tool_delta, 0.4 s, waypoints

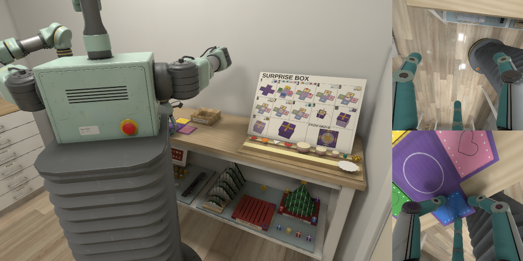R -167 506 1029, 3 100 -3, -2 -3 -100, 51, tips 0 -34 146, 27 15 145, -30 19 146. L -566 287 1043, 0 100 0, 100 0 9, 142, tips 0 82 147, 71 -41 147, -71 -41 147. Base. Camera 1342, -2 44 90, 100 4 0

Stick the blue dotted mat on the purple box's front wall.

R500500503500500500504t500497501i505503501m499499500 L500500500 B500500500
